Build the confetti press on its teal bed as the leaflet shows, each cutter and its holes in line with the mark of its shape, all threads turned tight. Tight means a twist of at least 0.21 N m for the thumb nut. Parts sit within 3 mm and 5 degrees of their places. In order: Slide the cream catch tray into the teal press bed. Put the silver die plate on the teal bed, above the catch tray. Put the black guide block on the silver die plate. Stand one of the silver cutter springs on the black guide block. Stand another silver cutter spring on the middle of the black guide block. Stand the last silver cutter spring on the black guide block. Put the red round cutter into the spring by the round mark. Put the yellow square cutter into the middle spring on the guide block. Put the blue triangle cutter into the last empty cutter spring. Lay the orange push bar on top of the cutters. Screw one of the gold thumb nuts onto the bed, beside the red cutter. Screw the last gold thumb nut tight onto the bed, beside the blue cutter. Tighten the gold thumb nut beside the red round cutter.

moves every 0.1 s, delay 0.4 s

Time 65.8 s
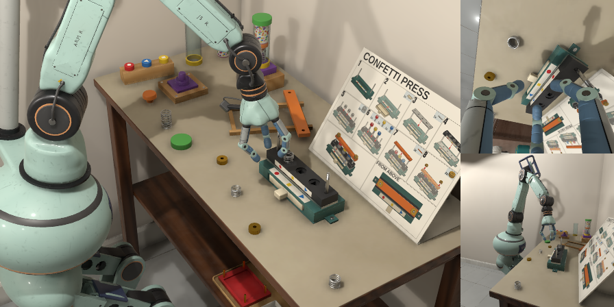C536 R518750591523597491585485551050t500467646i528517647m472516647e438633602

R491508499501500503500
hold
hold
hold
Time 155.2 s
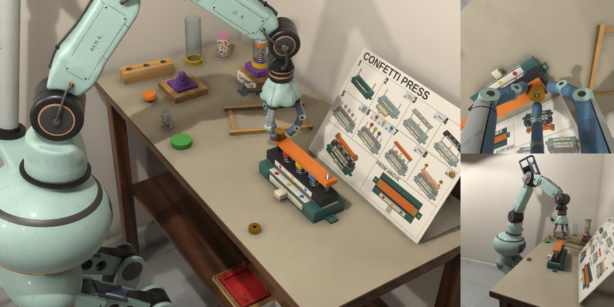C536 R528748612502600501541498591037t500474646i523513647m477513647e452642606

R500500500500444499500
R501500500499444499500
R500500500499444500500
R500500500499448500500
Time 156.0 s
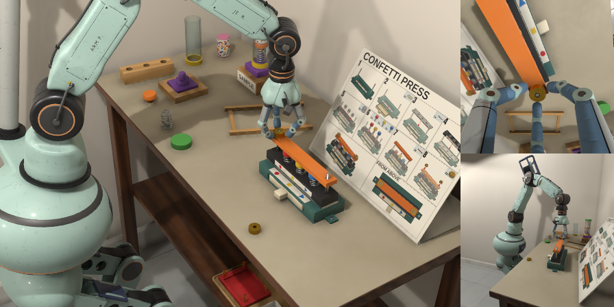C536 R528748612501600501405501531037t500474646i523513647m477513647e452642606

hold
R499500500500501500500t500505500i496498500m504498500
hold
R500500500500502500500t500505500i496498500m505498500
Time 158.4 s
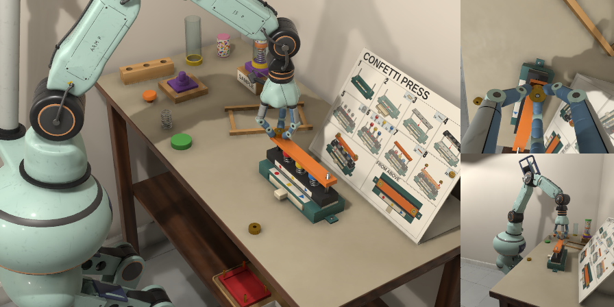C536 R528748612502600500599498517021t500482646i516510646m484509646e452642606

R501499501501559501500
R501500500501558501500
R501500500500559500500
R500499500500559500500
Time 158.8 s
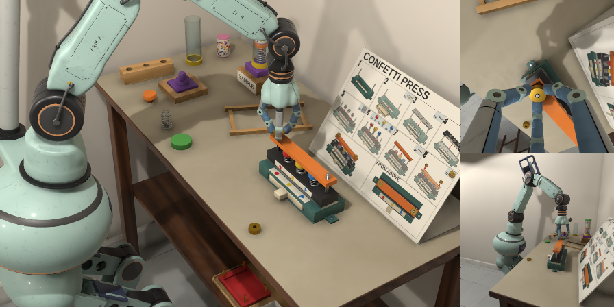C536 R528748612501600500575499434021t500482646i516510646m484510646e452642606

R500499500501558500500
R501500500501558500500i486491492m514490492
R501499500500558500500
R500499500500558501500
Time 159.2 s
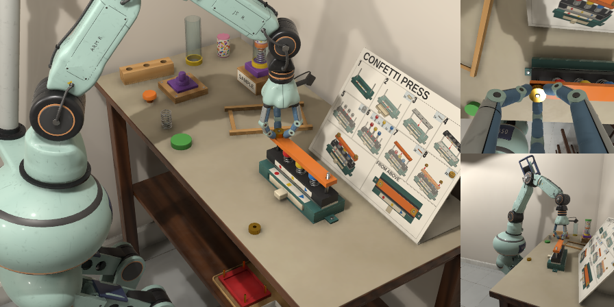C536 R528748612501600500496501400021t500482646i516510646m484510646e453642606

R500500500500555501500
R500500499500534500500
R500499500500513500500
hold
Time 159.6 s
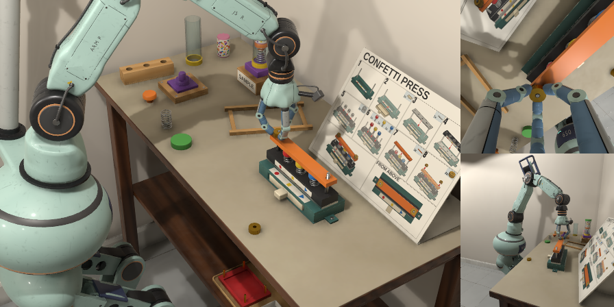C536 R528748612502600501420502440021t500482646i517509646m484510646e452642606

hold
R500499500500499500500t500509496i489494495m510492495
R500499499500494500500t500503499i496498499m504497499
R500500499500475500500t500499500i501500500m499501500
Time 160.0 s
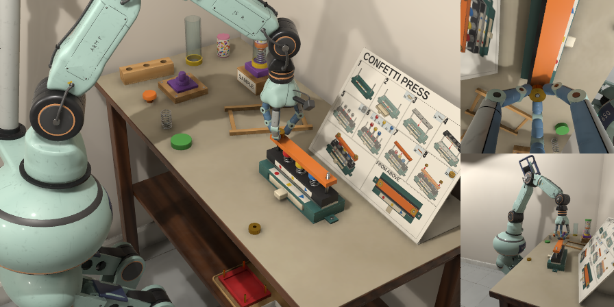C536 R528748612501600501403501477021t500482646i517509646m484509646e453642606

R500500500500455499500t500497500i503501500m498502500
R500500500500446499500t500495499i505502499m497503499
R500500500499444499500t500493500i506503500m495504500
R500500500499444500500t500495500m496502500
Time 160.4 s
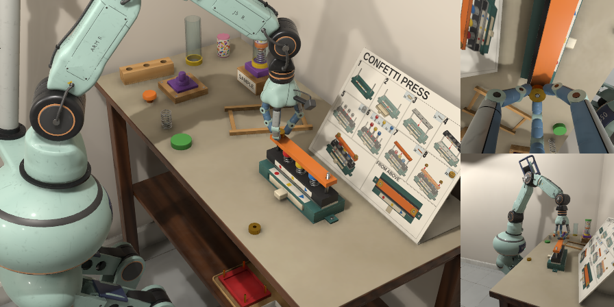C536 R528748612501600501405501469023t500481647i516510647m483509647e453642606

R500500500500444500500i502501500
R500500500500445500500
R500500500500444499500
R500500500500444499500
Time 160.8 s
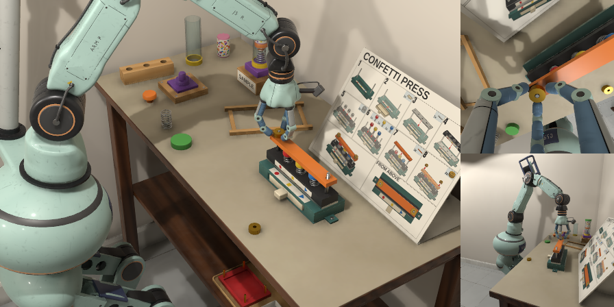C536 R528748612502600500457501410035t500474646i522513646m479513647e452642606

R500500500499444499500
R500500500499444500500
R500500500499444500500
R500500500500444500500
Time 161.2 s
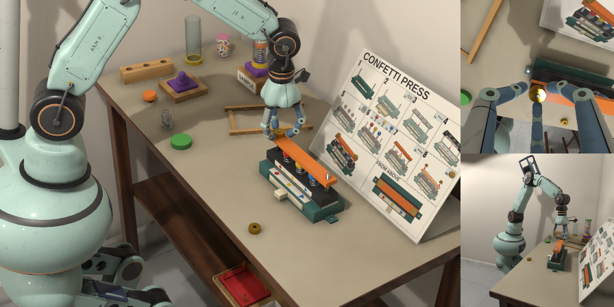C536 R528748612502600501538500407037t500473646i523513646m477513647e453642606

R500500500500444500500
R500500500500444499500
R500500500499444499500
R500500500499445499500
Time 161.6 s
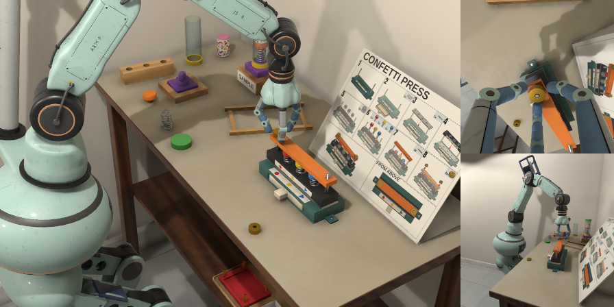C536 R528748612501600500594499467037t500473646i523513646m477513647e453642606

R500500500500445500500
R500500500499444500500
R500500500499443499500
R500500500500445500500
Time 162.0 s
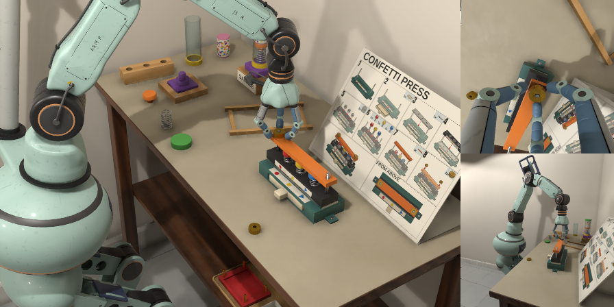C536 R528748612502600501592498540037t500473646i523513646m477513647e452642606

R500500500500445500500
R500500500499445499500
R500500500499445499500
R500500500499445500500
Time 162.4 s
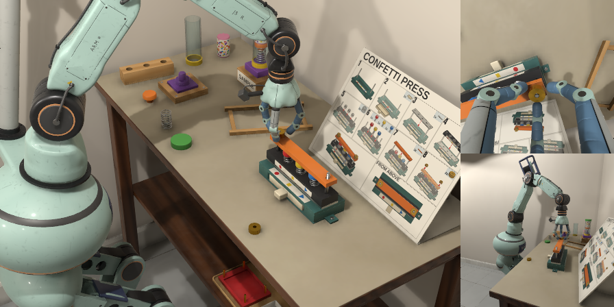C536 R528748612502600501521499598037t500473646i523513646m477513647e452642606

R500500500500444500500
R500500500500444499500
R500500500500449499500
R500500500499468500500
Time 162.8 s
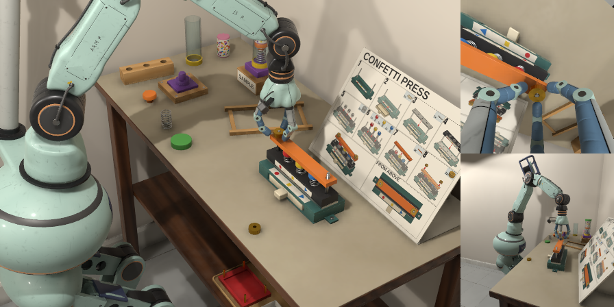C536 R528748612501600501442500581037t500473646i523513646m477513647e452642606

R500500500500489500500
hold
hold
Rt500505500i497498500m505497500
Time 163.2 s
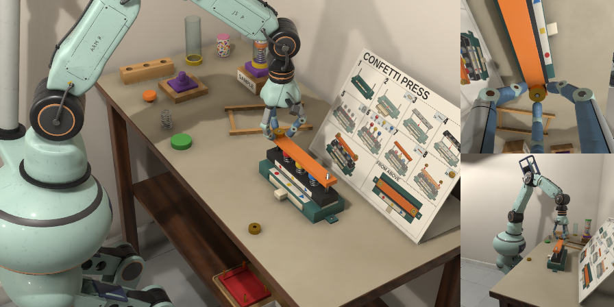C536 R528748612501600501401501517037t500473646i523513646m477513647e453642606

R500500500500501500500
R500500500500502500500t500505500i497498500m505497500
R500500500500503500500t500505500i496498500m505497500
R500500500500509500500t500505500m505497500
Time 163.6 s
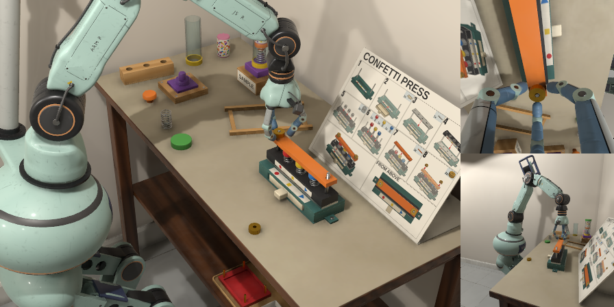C536 R528748612501600501401501512037t500473646i523513646m477513647e453642606

R500500500500517500500t500499500i496498500m501500499
R500500499500534500500t500501500i500499500m502498499
R500500499500550500500t500506497i495497497m507494496
R500500500500557501500t500511495i490495495m513490493
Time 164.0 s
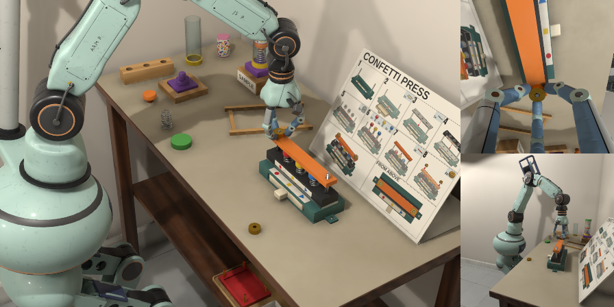C536 R528748612501600501401501517025t500480647i519511646m483510647e452642606

R500500500501559501500t500514494i486493493m517489491
R500500500501559500500m516489491
R499500500500559500500
R499500500500559501500
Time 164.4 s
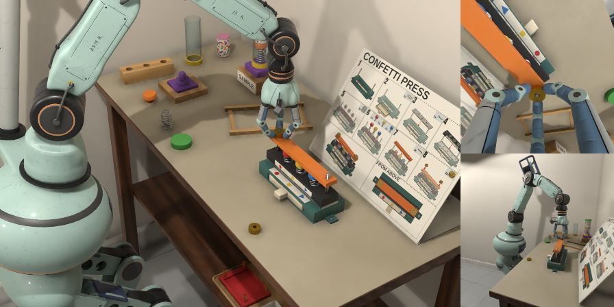C536 R528748612502600501420501560024t500480647i518509646m484510647e452642606

R499500500501559501500
R499500500501558500500
R500500501501558500500
R500500501501560501500i486494493m514488491
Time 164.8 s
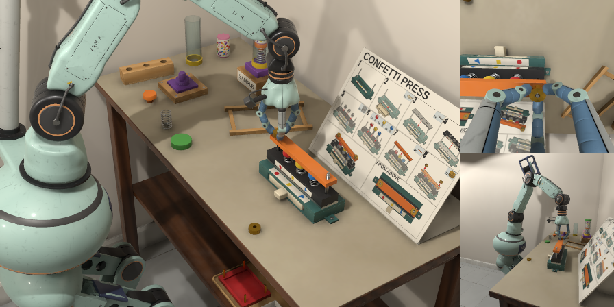C536 R528748612502600500507500600021t500481646i517509646m485510647e452642606

R500500501501559501500
R500500501500559500500
R500500500500559500500
R500500500501559500500
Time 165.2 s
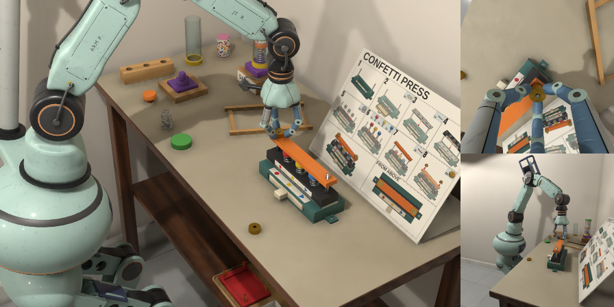C536 R528748612502600500582498558021t500481646i517509646m485510647e452642606

R500500500501558500500
R500500500501560500500
R500500500501559500500
R500500500501558500500
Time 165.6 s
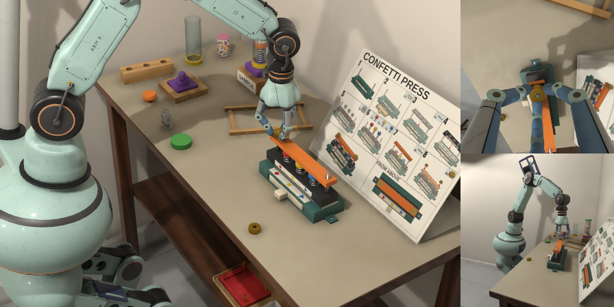C536 R528748612501600500599499483021t500481646i517509646m485509647e453642606

R501500500501559500500
R501500500500559500500
R500500500500559501500
R500500500501558500500
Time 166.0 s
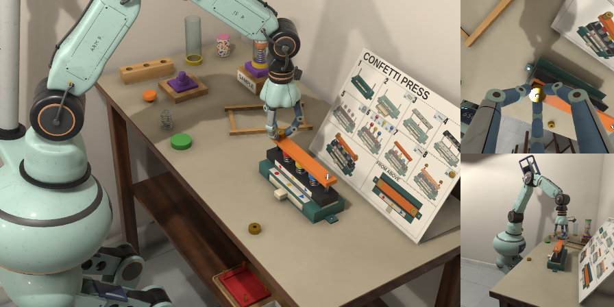C536 R528748612501600500540500408021t500481646i517509646m485509646e453642606

R500500500501558500500
R500500500500558500500
R500500500500554501500i486495493m514488492
R500500500500535500500
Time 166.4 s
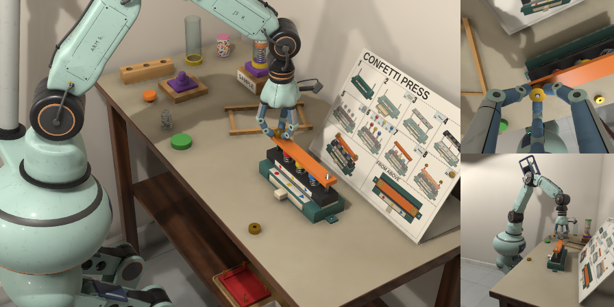C536 R528748612501600501454501411021t500481646i517509646m485509646e453642606

R500500499500512500500
Rt500509496i491497496m509491495
R500500500500500500500i492496497m510492495
Rt500507497i494497497m508494496
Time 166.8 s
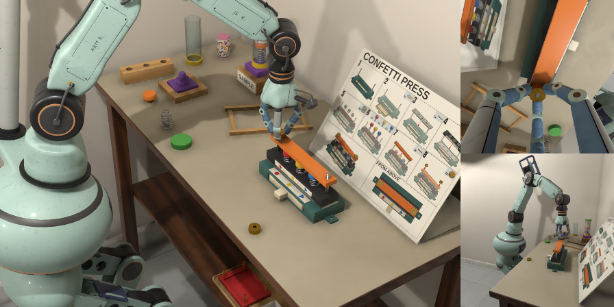C536 R528748612501600501404501473021t500481646i517509646m485509646e453642606

Rt500502499i498499499m503498499
R500499500t500499500i501500500m499500500
Rt500497500i502501500m497501500
Rt500495500i504502500m496502500
Rt500485499i514508500m486509499
Rt500487500i511506501m488508500
Rt500492500m492506500
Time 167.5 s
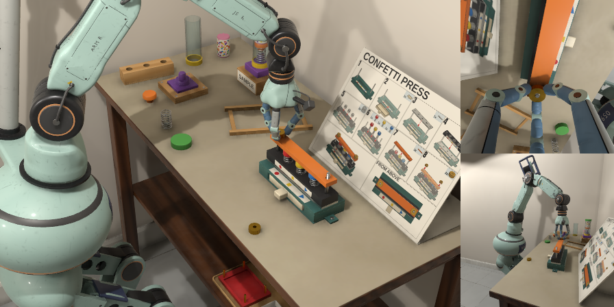C536 R528748612501600501403501477024t500480647i517511646m483509647e453642606

Ri503501500
hold
hold
hold
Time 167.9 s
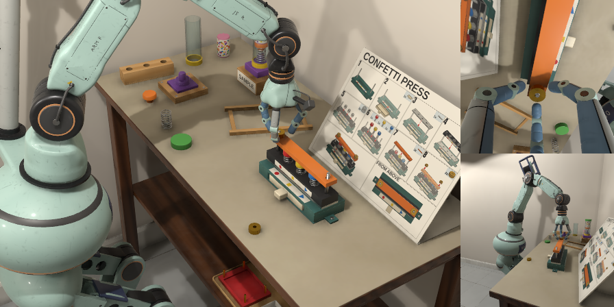C536 R528748612501600501403501477049t500467646i527516646m472515647e453642606

hold
R500497500
R500493500
R500485500
R499476499500498499500
R497474493498485495500
R495477487495472491500
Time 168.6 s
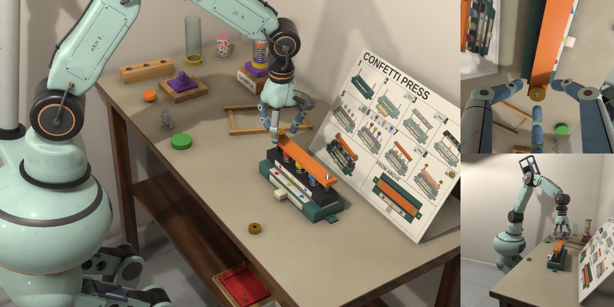C536 R528748612501600501403501477054t500465647i530517646m470517647e452642606

R493486481492465487500
R491493477489463483500
R491499477488463481500
R492503478487463481500
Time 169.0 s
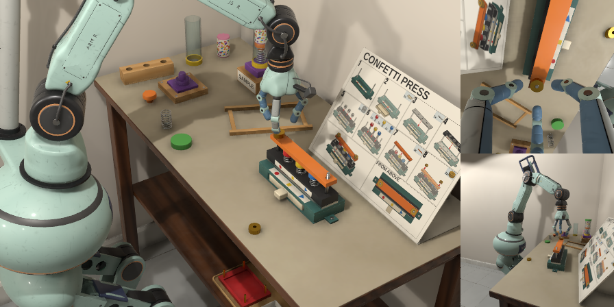C536 R528740611503600500404503473054t500465647i530517646m469517647e447638605

R492506478484463483500
R492508480481464484500
R493509481478465487500
R494509481475465491500
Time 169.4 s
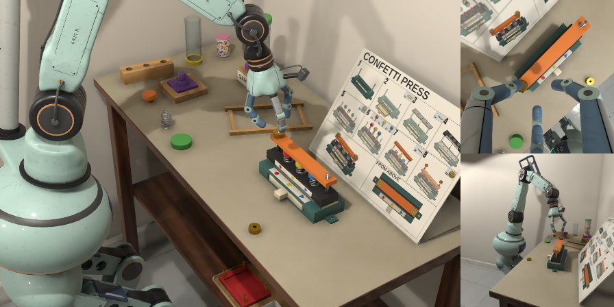C536 R525735601530595494438515423054t500465647i530517646m469517647e432631603

R495510481473466496500
R495511482473467501500
R496511482473468504500
R496511483473468505500
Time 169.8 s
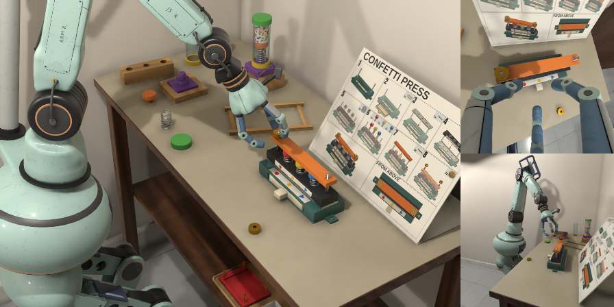C536 R522738593555583492490497401054t500465647i530517646m469517647e423629602

R496512483473468505500
R496512484472469505500
R496513484473469507500
R496512485474470510500
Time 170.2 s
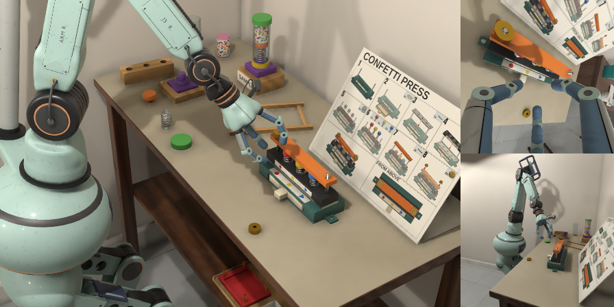C536 R520742585560579489539459418054t500465647i530517646m469517647e425629602

R497509488480476510500
R498506492487484508500
R499504494491489507500
R499504494492489508500
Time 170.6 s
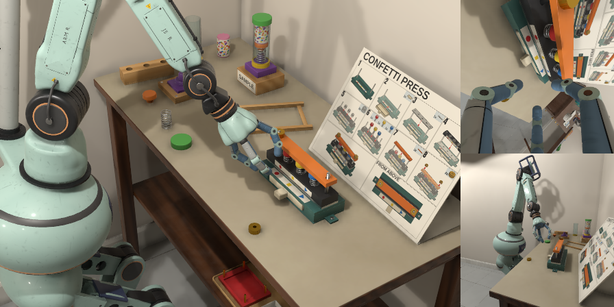C536 R518748578559580486573440467054t500465647i530517646m469517647e429630600

R499505494492488508500
R499507491491483512500
R498509487489475519500
R498512485489469524500
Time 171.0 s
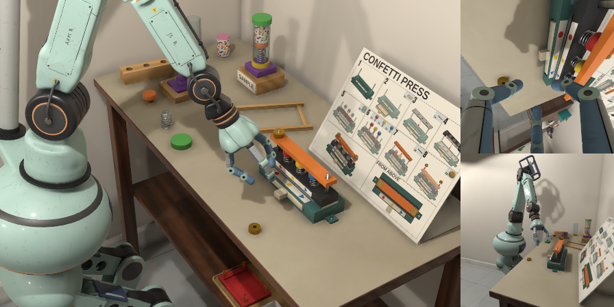C536 R517751574552584483585447503054t500465647i530517646m469517647e432631600

R498513483490467526500
R497512483494468524500
R497511483500469521500
R497510483506471517500
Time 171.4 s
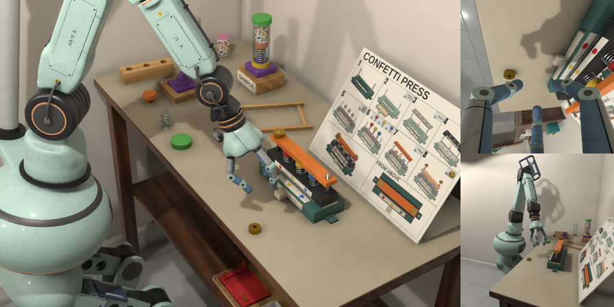C536 R516755570539590483589467533054t500465647i530517646m469517647e437633598

R497510483508474512500
R497509484507478507500
R497507487504483504500
R497505491501489502500
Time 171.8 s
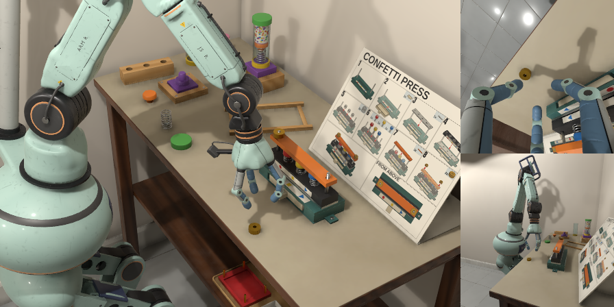C536 R514760563512599488567501574054t500465647i530517646m469517647e448638593

hold
hold
R500501500t500501500m502499500
R500510500t500505500i496498500m505497500
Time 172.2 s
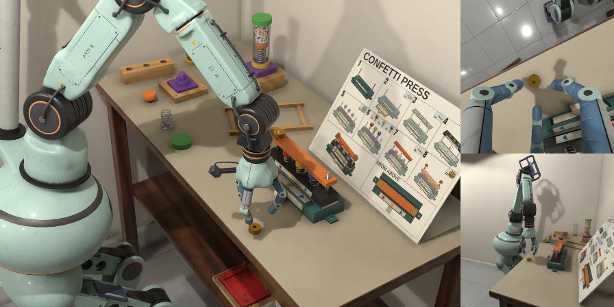C536 R512764556501600500539500592054t500465647i530517646m469517647e455643586

R500518499
R501521499t500505500i496498500m505497500
R501519499t500505500i496498500m505497500
R500513500t500505500i496498500m505497500
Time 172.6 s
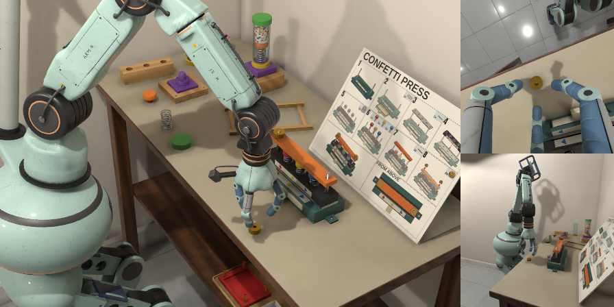C536 R512765555500600500535500594054t500465647i530517646m470517647e455643585

R500506500t500505500i496498500m505497500
Rt500505500i496498500m505497500
Rt500505500i496498500m505497500
Rt500505500i496498500m505497500
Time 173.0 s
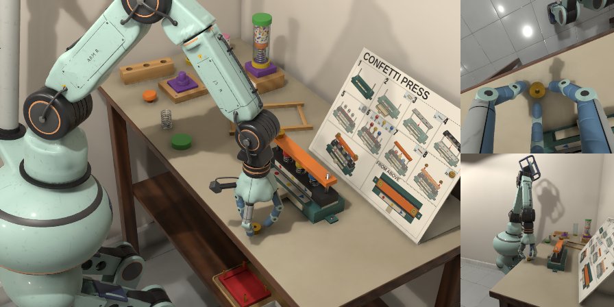C536 R512773555500600500536500593041t500472647i526515646m476514647e460647583

Rt500505500i496497500m505497499
Rt500501500i496497500m501500499
Rt500501499i500499500m502499499
Rt500505498i496498498m506496497
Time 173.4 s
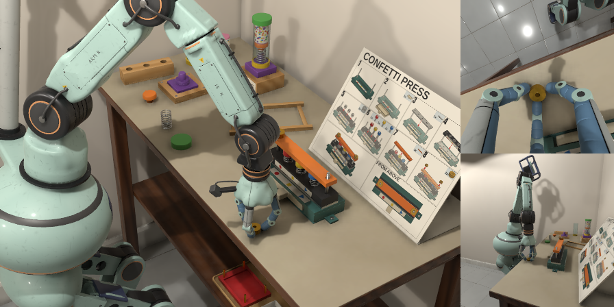C536 R512775555500600500536500593030t500477647i521513646m481511647e461648583

Rt500508497i493496496m510494495
Rm509494496
hold
R500498500
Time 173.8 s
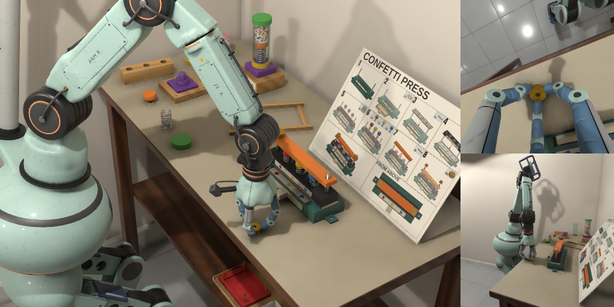C536 R512775555500600500536500593025t500480647i518511647m483510647e461648583

R500489501500498500500
R503478502500494500500
R512466505500484500500
R522458510500472500500
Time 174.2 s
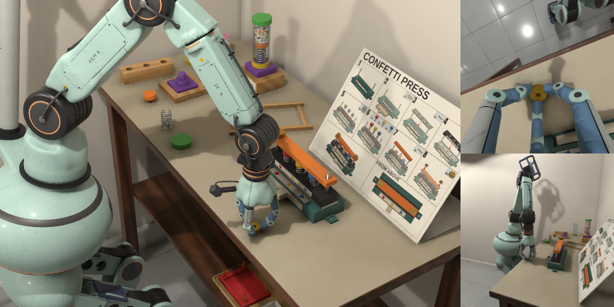C536 R512775555500600500536500593022t500481646i518511646m484509647e461648583

R530457514500464500500t500507497i492496496m510494495
R534460515500460500500t500508497i491495496m511493495
R535463516500458500500t500509496i490494495m512493494
R536466517501458500500
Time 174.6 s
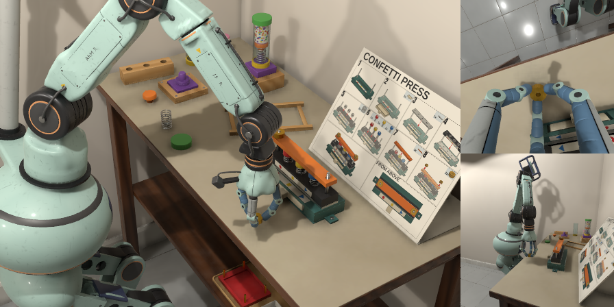C536 R514766556500600500524500597022t500481646i518511646m484509647e457645585

R538471518501459500500
R541476519500460500500
R542488520500464500500
R538501517500472499500
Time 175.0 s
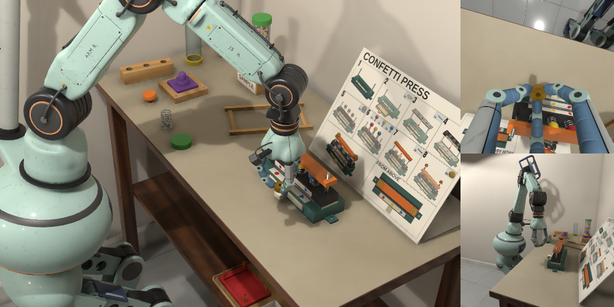C536 R528747562500600499466501594022t500481646i518511646m485509647e456644589

R526511511501481499500
R513516506501489499500
R505511502500495499500
R501504501t500507497i492495496m510494495
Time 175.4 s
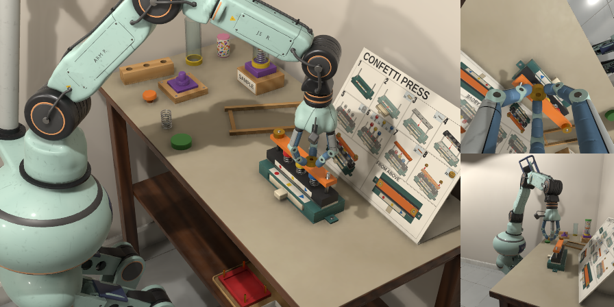C536 R546737570499600500419500559022t500482646i518511646m485509647e465651590

Rt500506497i493496497m508495496
hold
R500499499
R500500497t500506498
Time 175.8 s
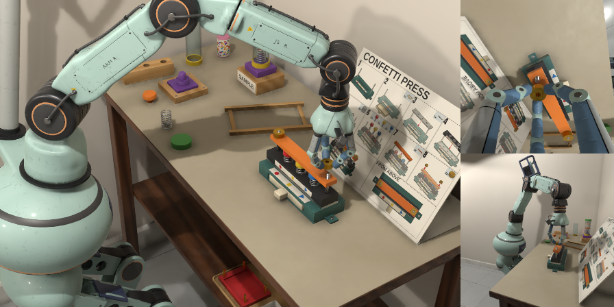C536 R553742574500600500409500541022t500482646i518511646m485509647e471657590

R501500495
R501500495
R501500494
R501500494501500500500
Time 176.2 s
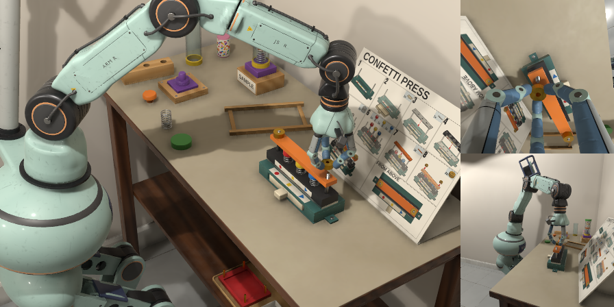C536 R553743574500600500409500541022t500481646i518511646m484509647e471657590

R500501495
R500502497
R500502499
R500502500
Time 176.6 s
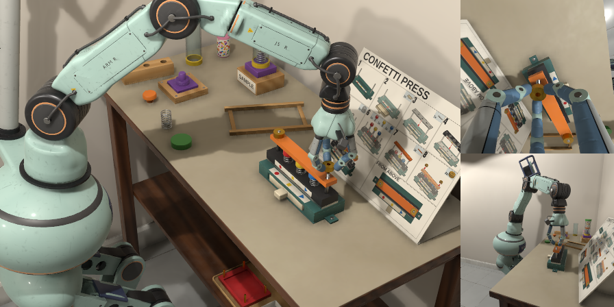C536 R554743572500600500409500541022t500481647i518510646m484509647e471658589

R500503500
R500503500
R500504500
R500505500
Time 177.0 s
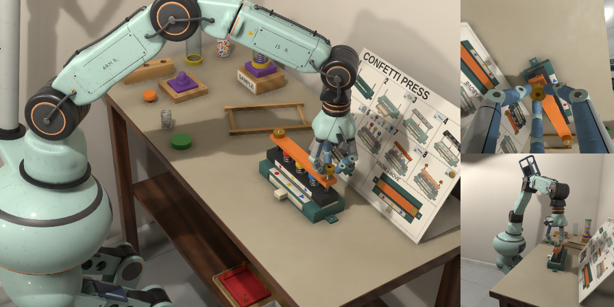C536 R554743570500600501409500541022t500481647i518510646m484509647e472658588

R500505500
R500505500
R500505500
hold
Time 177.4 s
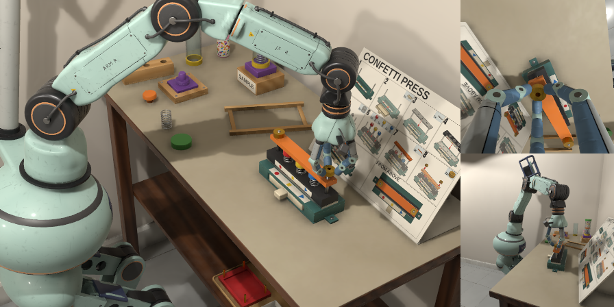C536 R554745570500600501409500541022t500481647i518510646m484509647e472659588

R500500500t500508497i492495497m510494495
Rm511494495
hold
Ri491495496
